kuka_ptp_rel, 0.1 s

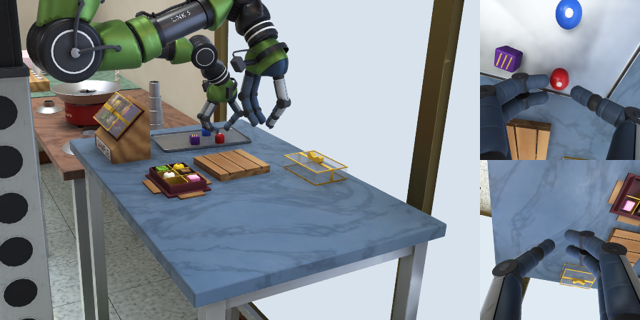R joints -4 -21 130 -38 -95 -114, 342 -269 202, 0 0 -100, -34 94 0, 12, tips 0 -15 145, 12 14 147, -12 14 147. L joints -8 -6 90 -12 -48 -160, 473 177 36, -4 -1 -100, 99 10 -4, 24, tips 0 21 129, 12 -20 131, -12 -21 131. Torso joints 831. Base. Camera -205 -1165 490, 46 82 -34, 88 -48 2

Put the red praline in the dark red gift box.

R: GRIP(12.3)
L: PTP_REL {A1 0.02, A2 0.17, A3 -1.02, A4 -0.16, A5 0.84, A6 0.23}
L: GRIP(24.5)
